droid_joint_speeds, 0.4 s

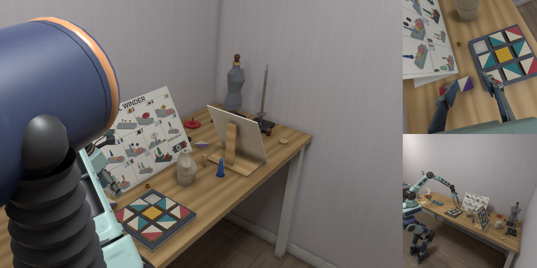R joints 6 45 -23 85 -8 44 74, 558 -317 96, 0 -39 -92, -100 1 0, 66. Torso joints 304. Base. Camera -307 223 832, 58 -66 -48, -74 -67 3

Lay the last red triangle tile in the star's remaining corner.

[-0.02, 0.51, 0.04, -0.88, 0.08, 0.45, 0.15, 0.52, 0.000, 0.000, 0.000, 0.000]
